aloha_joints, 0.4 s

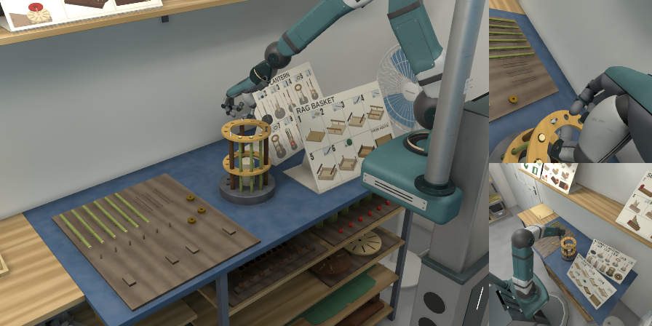R joints -25 20 114 9 2, 550 249 1144, 1 2 -100, 91 41 1, 9, tips 18 30 106, 17 65 108, 6 44 74. Torso joints 778. Base. Camera -541 1129 1764, 68 -56 -48, -64 -77 -2
[-0.441, 0.346, 1.986, 0.149, 0.028, 0.09, 0.018, 0.030, 0.106, 0.017, 0.065, 0.108, 0.006, 0.044, 0.074, 0.778, 0.000, 0.000, 0.000]

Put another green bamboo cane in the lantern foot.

[-0.445, 0.348, 1.972, 0.176, 0.003, 0.09, 0.018, 0.030, 0.106, 0.018, 0.065, 0.107, 0.006, 0.044, 0.074, 0.778, 0.000, 0.000, 0.000]
